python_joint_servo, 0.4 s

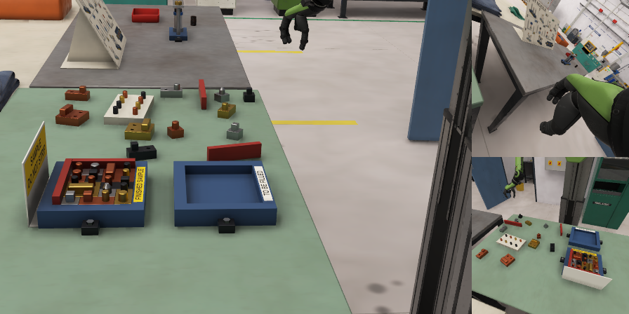R joints -57 82 104 -49 121, 279 -558 123, -1 -12 -99, 64 -76 9, 49, tips 15 15 124, 24 79 125, 6 79 125, -10 40 66. Torso joints 931. Base. Camera 382 1344 558, 3 -92 -39, -100 -5 4
arm.servo_j([-1.002, 1.430, 1.823, -0.848, 2.103])
arm.gripper.move(0.049)
arm.move_thumb(0.015, 0.015, 0.124)
arm.move_index(0.024, 0.079, 0.125)
arm.move_middle(0.006, 0.079, 0.125)
arm.move_ring(-0.010, 0.040, 0.066)
torso.move(0.931)
base.move(0.000, 0.000, 0.000)

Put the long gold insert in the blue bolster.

arm.servo_j([-1.015, 1.289, 1.852, -0.882, 2.078])
arm.gripper.move(0.050)
arm.move_thumb(0.015, 0.014, 0.124)
arm.move_middle(0.006, 0.080, 0.125)
arm.move_ring(-0.010, 0.040, 0.065)
